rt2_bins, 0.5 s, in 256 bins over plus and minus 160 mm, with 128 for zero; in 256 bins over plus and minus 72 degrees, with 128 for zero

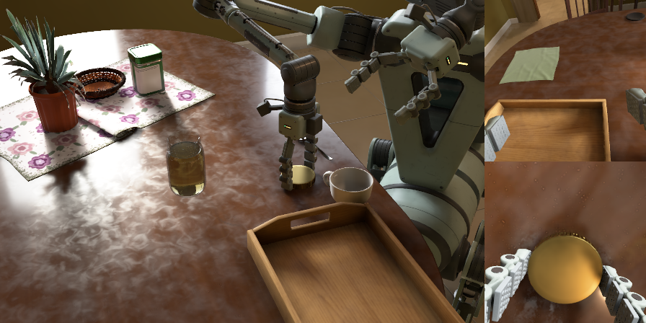R 432 -205 17, 0 0 -100, -98 17 0, 74. L 571 -15 296, 74 -47 -47, -53 -85 2, 116. Camera 1549 267 838, -74 -40 -55, -46 89 -3

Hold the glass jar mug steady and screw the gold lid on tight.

0 128 128 130 128 128 129 114 128 128 128 128 128 128 0
